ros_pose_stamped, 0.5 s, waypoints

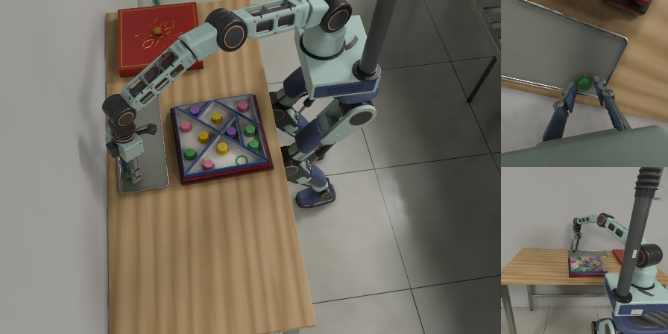R 684 326 38, 11 8 -99, -55 83 0, 41. Base. Camera 420 1099 1378, -6 -48 -88, -99 15 -1
pose: {position: {x: 0.6838, y: 0.3259, z: 0.0383}, orientation: {x: -0.288, y: 0.955, z: 0.022, w: 0.066}}
gripper: {position: 0.0406}
base: {forward: 0.0000, left: 0.0000, turn_left: 0.000}

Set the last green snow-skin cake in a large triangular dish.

pose: {position: {x: 0.6837, y: 0.3258, z: 0.0380}, orientation: {x: -0.284, y: 0.956, z: 0.022, w: 0.067}}
gripper: {position: 0.0266}
base: {forward: -0.0001, left: 0.0001, turn_left: 0.000}
